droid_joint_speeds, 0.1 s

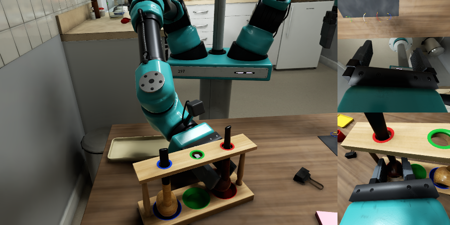R joints -5 72 52 78 29 62, 889 7 850, 63 69 -34, 75 -66 5, 36. L joints -7 30 94 -23 60 19, 641 282 1039, 0 0 -100, 0 -100 0, 94. Camera 1247 -14 1181, -86 -17 -49, -17 98 -4

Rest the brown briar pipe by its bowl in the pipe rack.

[0.02, -0.01, 0.12, 0.65, -0.17, -0.54, 1.00, 0.00, 0.00, 0.00, 0.00, 0.00, 0.00, 0.00]
